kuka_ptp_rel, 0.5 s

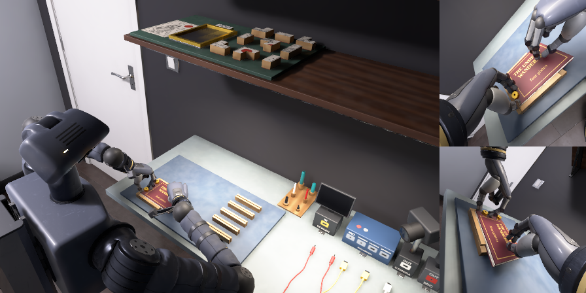R joints 50 25 -80 111 13 -33 44, 460 130 55, 29 47 -84, 43 72 55, 3, tips 15 38 124, 23 56 126, 6 56 125, -10 40 66, -22 39 59. L joints 79 76 -101 137 38 -61 69, 418 252 52, -1 0 -100, -99 13 1, 23, tips 15 -28 124, 23 -66 125, 6 -66 126, -10 -40 66, -21 -40 59. Torso joints 659. Base. Camera -145 -678 1002, 60 56 -57, 69 -72 3

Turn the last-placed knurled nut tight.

R: PTP_REL {A1 0.06, A2 -0.09, A3 0.02, A4 0.22, A5 -0.03, A6 -0.33, A7 0.02}
R: GRIP(12.7)
L: PTP_REL {A1 -2.11, A2 -14.06, A3 2.97, A4 -0.27, A5 0.74, A6 -32.65, A7 38.96}
L: GRIP(13.7)
L: SET_thumb({thumb_x -0.1, thumb_y -4.9, thumb_z 0.0})
L: SET_index({index_x 0.0, index_y 3.0, index_z 0.0})
L: SET_middle({middle_x 0.0, middle_y 6.1, middle_z -1.0})
SET_torso({t1 -0.9})
